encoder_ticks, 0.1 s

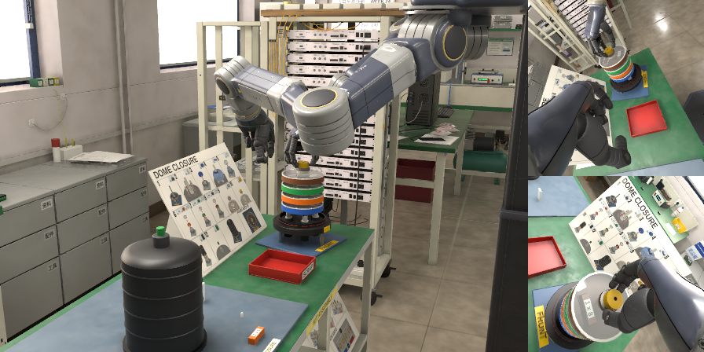R joints 49 90 -121 104 53 -28 44, 477 -141 245, -1 0 -100, 82 57 -1, 34, tips 15 22 124, 24 72 126, 7 72 126, -10 41 66, -22 40 59. L joints 59 66 -81 91 98 -79 -47, 441 177 315, -14 -3 -99, -23 97 0, 29, tips 16 -16 107, 16 -78 107, 6 -44 74, -10 -40 66, -22 -39 60. Torso joints 771. Base. Camera -111 1341 611, 42 -87 -25, -90 -44 0
2603,3073,672,3228,2657,1725,2548,34,15,22,124,24,72,126,7,72,126,-10,41,66,-22,40,59,2718,2799,1125,3082,3168,1151,1517,29,16,-16,107,16,-78,107,6,-44,74,-10,-40,66,-22,-39,60,771,0,0,2048

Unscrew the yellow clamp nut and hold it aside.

2607,2957,756,3274,2461,1464,2815,34,15,22,124,24,72,126,7,72,126,-10,41,66,-21,40,59,2717,2800,1126,3081,3169,1149,1517,30,16,-16,107,16,-78,107,6,-44,74,-10,-40,66,-21,-39,60,770,0,0,2048
